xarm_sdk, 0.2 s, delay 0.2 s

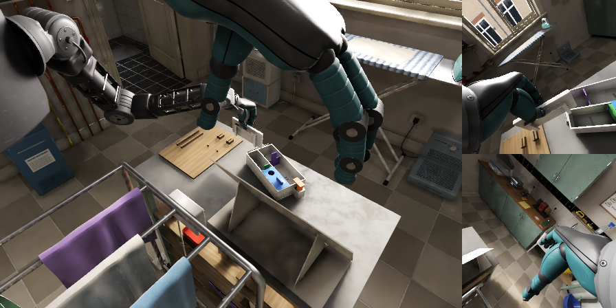R 658 -44 663, 0 0 -100, 100 0 0, 96, tips 15 -12 123, 21 106 124, 4 106 125, -13 107 122. L 424 581 165, 3 6 -100, -36 -93 -7, 4, tips 15 -37 124, 23 -56 125, 8 -57 125, -10 -43 56. Base. Camera 697 -222 806, -29 67 -68, 93 37 -3
right.set_servo_cartesian([657.6, -43.6, 663.1, -180.0, 0.0, 90.0])
right.set_gripper_position(850)
right.move_thumb(14.9, -11.9, 123.1)
right.move_index(21.1, 105.6, 124.2)
right.move_middle(3.9, 106.2, 125.3)
right.move_ring(-12.5, 106.7, 121.6)
left.set_servo_cartesian([423.6, 580.8, 165.3, -176.1, -0.3, -21.2])
left.set_gripper_position(34)
left.move_thumb(14.9, -37.4, 124.0)
left.move_index(22.9, -56.1, 125.3)
left.move_middle(7.5, -56.6, 124.6)
left.move_ring(-10.3, -42.7, 55.7)
base.move(0.0, 0.0, 0.0)

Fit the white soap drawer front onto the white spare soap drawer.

right.set_servo_cartesian([657.6, -43.5, 663.1, -180.0, 0.0, 90.0])
left.set_servo_cartesian([446.8, 591.6, 164.2, -176.1, 0.0, 18.5])
left.set_gripper_position(0)
left.move_thumb(19.0, -67.2, 109.9)
left.move_index(20.2, -40.3, 118.5)
left.move_middle(5.5, -43.2, 117.2)
left.move_ring(-10.3, -42.2, 56.4)
base.move(0.1, 0.0, 0.0)
